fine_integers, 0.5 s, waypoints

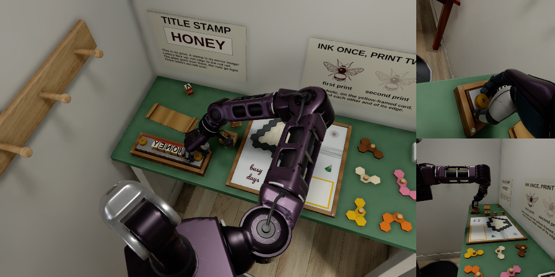R 449 -104 40, 0 -1 -100, 2 100 -1, 30, tips 12 18 104, 19 60 105, 5 61 105, -8 34 56, -18 33 50. Base. Camera -107 -69 980, 54 -7 -84, -29 -95 -10
44887,-10401,3967,-273,-31389,204,3013,1242,1779,10390,1946,6028,10507,485,6076,10481,-843,3394,5564,-1806,3313,5014,0,0,0

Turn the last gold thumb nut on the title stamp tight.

44910,-10243,4072,15535,-27293,127,3005,1251,1776,10387,1943,6022,10509,486,6080,10477,-845,3401,5561,-1786,3323,5017,3,20,0
